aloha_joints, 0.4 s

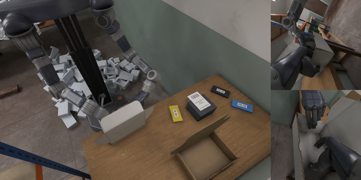R joints -4 31 -25 70 29 -64 -30, 537 32 857, 3 -1 -100, 58 81 1, 63, tips 15 9 124, 23 86 125, 6 87 125, -10 41 65, -21 39 59. L joints 51 25 -49 76 75 -74 -112, 524 163 880, 50 -25 -83, 7 97 -25, 16, tips 15 -33 123, 23 -66 125, 6 -63 126, -10 -41 60, -22 -40 55. Torso joints 651. Base. Camera 913 18 1643, -57 22 -79, 45 89 -8
[0.889, 0.443, -0.847, 1.332, 1.314, -1.298, -1.951, 0.17, 0.015, -0.033, 0.123, 0.023, -0.066, 0.125, 0.006, -0.063, 0.126, -0.010, -0.041, 0.060, -0.022, -0.040, 0.055, -0.077, 0.533, -0.432, 1.221, 0.499, -1.117, -0.519, 0.65, 0.015, 0.009, 0.124, 0.023, 0.086, 0.125, 0.006, 0.087, 0.125, -0.010, 0.041, 0.065, -0.021, 0.039, 0.059, 0.651, 0.000, 0.000, 0.000]

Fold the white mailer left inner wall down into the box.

[0.880, 0.458, -0.830, 1.283, 1.376, -1.323, -1.999, 0.01, 0.017, -0.053, 0.116, 0.022, -0.055, 0.122, 0.006, -0.048, 0.120, -0.010, -0.043, 0.057, -0.022, -0.041, 0.052, -0.069, 0.504, -0.434, 1.214, 0.490, -1.088, -0.538, 0.66, 0.015, 0.008, 0.124, 0.023, 0.086, 0.125, 0.006, 0.086, 0.125, -0.010, 0.041, 0.064, -0.021, 0.039, 0.059, 0.651, 0.000, 0.000, 0.000]
